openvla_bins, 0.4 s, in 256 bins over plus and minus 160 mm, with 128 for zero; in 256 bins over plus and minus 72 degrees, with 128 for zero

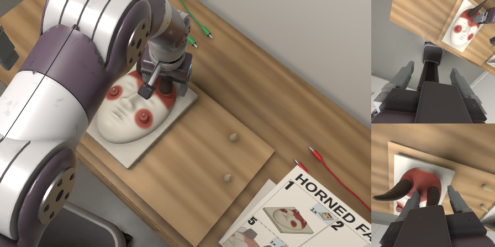R -44 -89 837, -6 34 94, 97 26 -3, 72. L -310 -118 549, -6 35 94, 91 41 -9, 94. Base. Camera 857, 6 -34 -94

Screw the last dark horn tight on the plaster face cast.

128 129 128 128 127 126 116 128 128 128 128 128 128 255 128 128 128
